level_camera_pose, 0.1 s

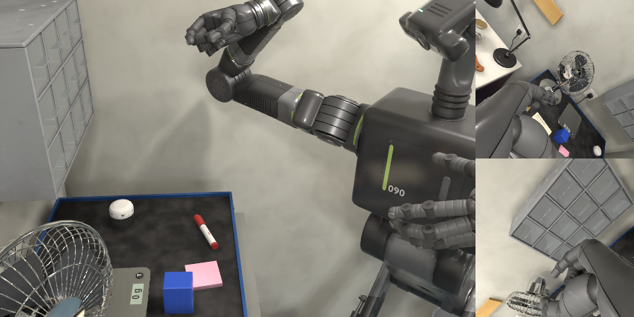R -66 252 901, -33 17 -93, -90 24 37, 19, tips 15 22 124, 15 69 125, 6 43 74, -10 40 67, -21 39 59. L 238 330 512, -66 27 70, 63 -30 71, 96, tips 15 12 123, 21 -106 124, 4 -106 125, -13 -107 122, -28 -104 102. Camera 789, 1 49 87, 100 -1 0
R484563475467517407410524537019t500500500i500500500m500500500r500500500l500500500 L559583378434527570563470571096t500500500i500500500m500500500r500500500l500500500

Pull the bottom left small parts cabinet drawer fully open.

R478566471458511410417536543015t500504499i500493499m500500499
